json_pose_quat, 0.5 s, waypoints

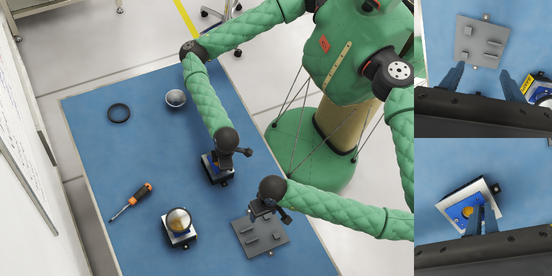R 718 159 79, 0 0 -100, 35 94 0, 8. L 714 414 172, 0 0 -100, 100 -9 0, 67. Base. Camera 1254 829 1766, -28 -41 -87, -87 49 5
{"right": {"position": [0.718, 0.159, 0.079], "rotation": [0.000, 0.178, 0.984, 0.000], "gripper": 0.008}, "left": {"position": [0.714, 0.414, 0.172], "rotation": [0.001, 0.739, 0.673, -0.001], "gripper": 0.067}, "base": [0.000, 0.000, 0.000]}

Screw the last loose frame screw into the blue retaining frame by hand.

{"right": {"position": [0.718, 0.158, 0.079], "rotation": [0.000, 0.660, 0.751, -0.001], "gripper": 0.007}, "left": {"position": [0.715, 0.414, 0.172], "rotation": [0.000, 0.740, 0.673, -0.001]}}
